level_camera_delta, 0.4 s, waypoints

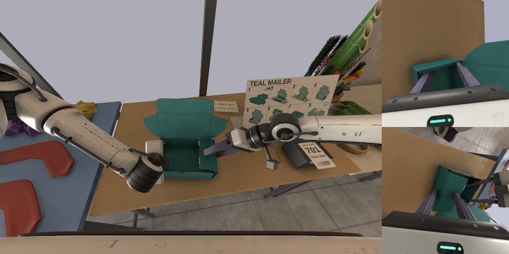R 88 459 249, -61 78 13, -79 -59 -17, 57. L -122 485 264, -8 78 62, -4 -63 78, 73. Base. Head 0 50. Camera 542, 0 76 64, 100 0 0

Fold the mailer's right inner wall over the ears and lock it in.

R494504505508495492513 L502514496492501498496 B500500500 E501500
